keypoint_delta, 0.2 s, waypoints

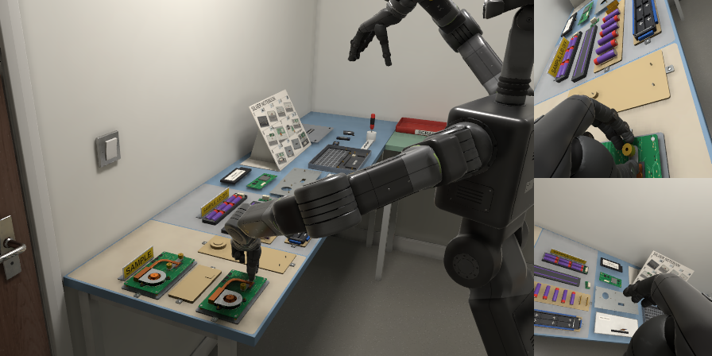R 285 173 1333, 0 100 0, -70 0 71, 96, tips 15 -12 123, 21 106 124, 4 106 125, -13 107 122, -28 104 102. L -21 687 1062, 0 100 0, 0 0 -100, 19, tips 15 -30 124, 24 -64 126, 7 -63 126, -10 -40 66, -21 -40 59. Base. Camera 725, 1 37 93, 100 -3 0

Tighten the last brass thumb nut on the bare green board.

R500500500500500500500500500 L501500500508501507491500496t500500500i500500500m500500500r500499500l500500499 B500500500
